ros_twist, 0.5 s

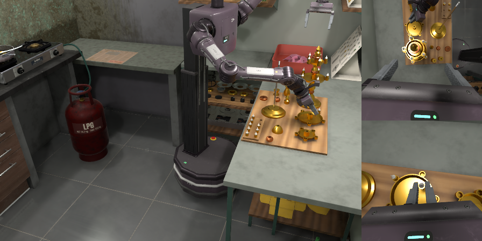R 707 -53 866, 53 31 -79, 50 -87 0, 14. L 570 206 1235, 6 -35 -93, -99 -17 0, 110. Base. Camera 1108 -1688 1763, -54 67 -51, 79 61 -4

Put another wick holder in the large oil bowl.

right_twist: {linear: {x: 0.035, y: 0.020, z: -0.024}, angular: {x: 0.00, y: 0.00, z: 0.00}}
right_gripper: {position: 0.000}
left_twist: {linear: {x: -0.001, y: 0.001, z: 0.000}, angular: {x: 0.00, y: 0.00, z: 0.00}}
left_gripper: {position: 0.110}
cmd_vel: {linear: {x: 0.000, y: 0.000}, angular: {z: 0.000}}
